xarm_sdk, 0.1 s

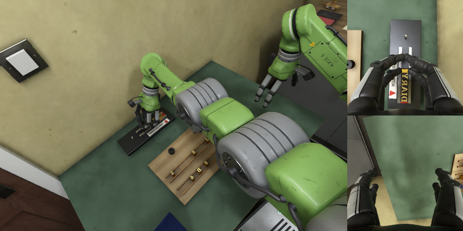R 421 -184 130, 0 0 -100, 0 100 0, 126, tips 18 -74 147, 18 74 147, -18 74 147, -18 -74 147. L 681 248 49, -5 45 -89, 99 10 0, 0, tips 18 3 145, 18 -7 145, -18 -14 146, -18 14 146. Base. Camera 170 338 703, 56 -25 -79, -57 -81 -16
right.set_servo_cartesian([420.8, -183.5, 129.8, -180.0, -0.1, -180.0])
right.set_gripper_position(850)
right.move_thumb(18.4, -73.8, 146.7)
right.move_index(18.4, 73.7, 146.7)
right.move_middle(-18.4, 73.7, 146.7)
right.move_ring(-18.4, -73.7, 146.7)
left.set_servo_cartesian([681.3, 247.7, 49.2, 180.0, -27.1, 96.0])
left.set_gripper_position(0)
left.move_thumb(18.4, 3.4, 145.4)
left.move_index(18.4, -7.2, 145.1)
left.move_middle(-18.4, -13.9, 145.8)
left.move_ring(-18.4, 13.5, 146.1)
base.move(0.0, 0.0, 0.0)

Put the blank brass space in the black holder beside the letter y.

right.set_servo_cartesian([420.9, -183.5, 129.7, -180.0, -0.1, -180.0])
left.set_servo_cartesian([681.7, 246.3, 49.4, 179.9, -26.9, 96.0])
left.set_gripper_position(1)
left.move_thumb(18.4, -4.6, 140.9)
left.move_index(18.4, 6.3, 138.4)
left.move_middle(-18.4, 2.1, 139.3)
left.move_ring(-18.4, -3.3, 138.7)
